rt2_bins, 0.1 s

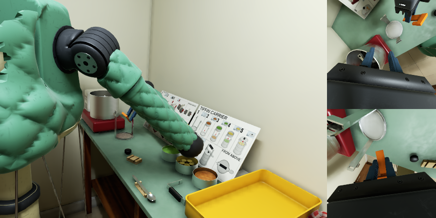R 633 -142 998, -18 42 -89, -31 -88 -35, 21. L 692 -20 1155, 28 -10 -95, -95 10 -29, 40. Base. Camera -617 -657 1442, 93 23 -27, 26 -96 7

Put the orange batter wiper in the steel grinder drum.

0 134 120 138 124 147 113 255 117 113 125 125 122 106 163 128 128 128
